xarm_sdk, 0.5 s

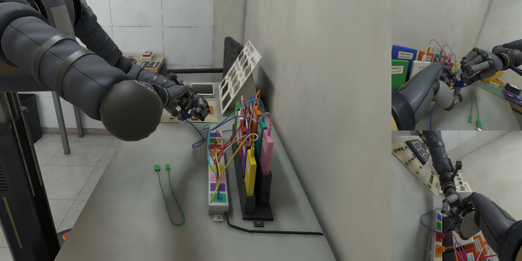R 435 45 896, 57 26 -78, 23 87 45, 0, tips 18 38 105, 19 54 107, 6 44 71, -10 40 63, -21 40 56. L 443 39 879, -39 -85 -34, -72 52 -47, 4, tips 17 -33 106, 19 -60 108, 7 -45 63, -10 -44 55, -22 -42 51. Base. Camera 382 -842 1265, 9 90 -44, 100 -9 1
right.set_servo_cartesian([435.4, 45.4, 896.2, 150.3, 25.6, 151.5])
right.set_gripper_position(0)
right.move_thumb(17.9, 38.1, 105.1)
right.move_index(19.0, 54.2, 106.7)
right.move_middle(6.4, 43.6, 70.7)
right.move_ring(-9.7, 40.1, 62.6)
right.move_little(-20.8, 39.6, 56.3)
left.set_servo_cartesian([442.7, 39.1, 878.8, -126.4, -54.6, -173.8])
left.set_gripper_position(37)
left.move_thumb(16.6, -33.1, 106.4)
left.move_index(19.1, -59.5, 108.5)
left.move_middle(6.7, -45.2, 62.7)
left.move_ring(-10.0, -43.5, 55.4)
left.move_little(-22.2, -41.5, 51.0)
base.move(0.0, 0.0, 0.0)

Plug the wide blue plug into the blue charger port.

right.set_servo_cartesian([435.8, 45.3, 896.1, 150.3, 25.6, 151.5])
right.move_thumb(19.8, 55.7, 94.0)
right.move_index(22.9, 36.5, 95.7)
right.move_middle(6.5, 43.7, 65.2)
right.move_ring(-9.7, 40.1, 58.6)
right.move_little(-20.6, 39.7, 53.4)
left.set_servo_cartesian([443.4, 40.3, 879.6, -126.5, -54.6, -173.8])
left.set_gripper_position(55)
left.move_thumb(16.8, -31.1, 106.4)
left.move_index(19.2, -61.3, 108.5)
left.move_ring(-10.6, -43.4, 55.5)
left.move_little(-21.8, -41.5, 51.1)
